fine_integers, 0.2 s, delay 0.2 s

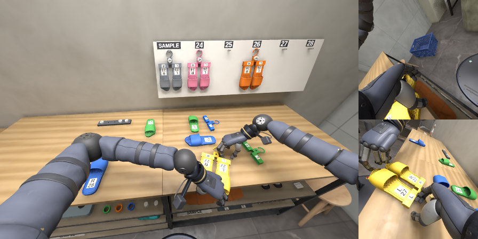R 469 -246 20, -25 5 -97, 21 98 0, 28, tips 15 25 124, 22 66 125, 6 69 125, -10 40 66, -21 39 60. L 296 -120 14, 8 -3 -100, 37 93 0, 57, tips 13 -10 124, 24 -84 125, 6 -79 125, -10 -40 66, -22 -39 60. Base. Head -1 40. Camera 135 -2 541, 77 -1 -64, -2 -100 0
46936,-24636,1962,-3012,-28734,-372,2826,1507,2453,12411,2236,6640,12475,620,6918,12472,-973,4044,6624,-2121,3903,5979,29612,-12004,1397,5712,30059,-308,5692,1335,-960,12423,2358,-8407,12546,578,-7896,12471,-982,-3987,6593,-2155,-3883,5972,0,0,0,-175,6970

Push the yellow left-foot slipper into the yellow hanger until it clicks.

45917,-24180,1679,-2576,-28529,-346,3507,1522,2442,12412,3412,8022,12619,639,6970,12519,-975,4049,6633,-2098,3904,5987,28095,-11252,1457,4978,29991,-306,5564,1440,-960,12423,2404,-8370,12535,-432,-7579,12359,-985,-3993,6598,-2140,-3963,5932,-5,0,6,-171,6970
